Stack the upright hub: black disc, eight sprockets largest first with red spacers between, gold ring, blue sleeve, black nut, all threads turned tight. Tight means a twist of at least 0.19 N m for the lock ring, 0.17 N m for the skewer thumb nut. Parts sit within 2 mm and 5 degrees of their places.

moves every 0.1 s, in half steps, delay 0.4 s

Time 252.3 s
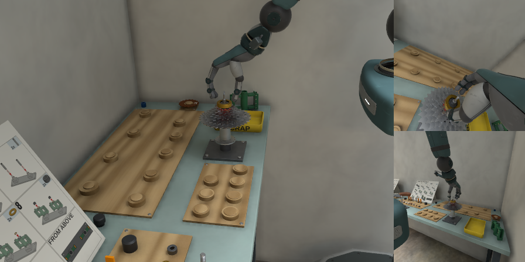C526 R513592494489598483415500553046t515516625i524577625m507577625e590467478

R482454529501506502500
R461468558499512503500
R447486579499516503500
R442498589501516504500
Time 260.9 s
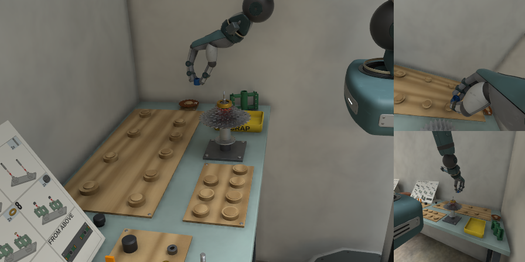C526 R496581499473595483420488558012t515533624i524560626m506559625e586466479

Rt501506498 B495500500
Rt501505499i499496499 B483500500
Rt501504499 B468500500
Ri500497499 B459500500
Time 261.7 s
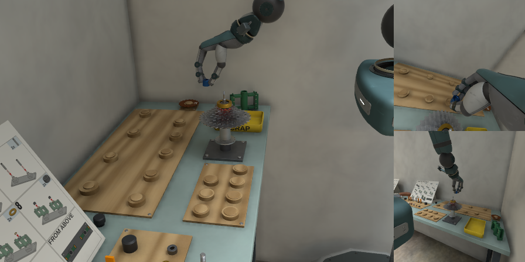C526 R505582497474595482419488558012t515533625i524560626m506559625e592466477

hold
R500500500
hold
hold
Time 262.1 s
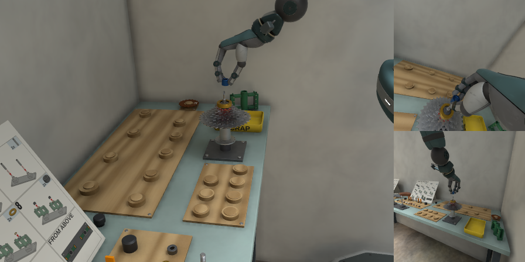C526 R514581494473595483419488558012t515533625i524560626m506560625e604466475

hold
hold
R500504500501498497500
R500510500500498494500
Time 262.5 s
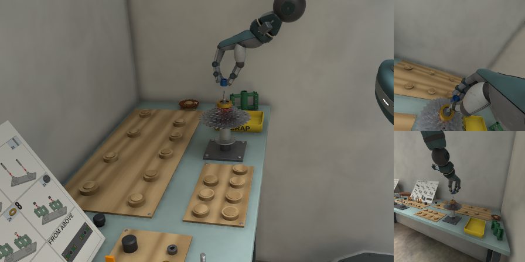C526 R514581495473595483419488558012t515533625i524560626m506560625e603466475

R499512498500496494500
R499510498501496496500
R500506500501498496500
hold
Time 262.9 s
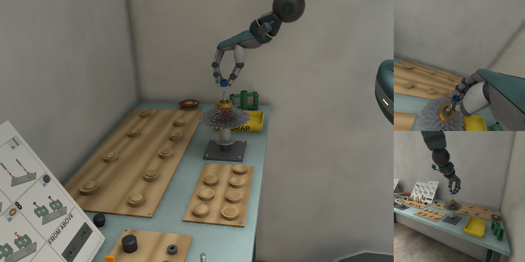C526 R514582495475595483419489557012t515533625i524560626m506560625e603466475

R500500500500500500500
R500500500
hold
R500502500
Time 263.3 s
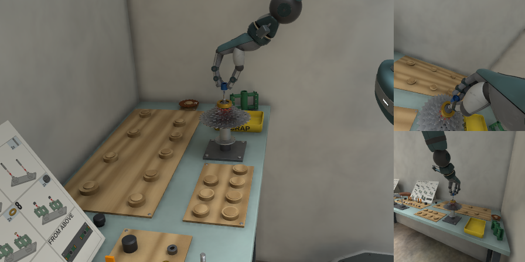C526 R514584494479596483417492556012t515533625i524560626m506560625e601466475

R500514500
R498526501
R498530501
R498526501
R500516500
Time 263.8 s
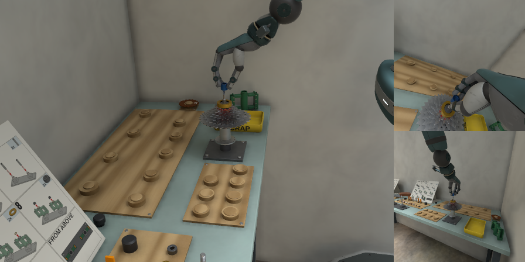C526 R514585494478596483417492556012t515533625i524560626m506560625e600467476

R498508501
R500504500
R501502497
R501502497
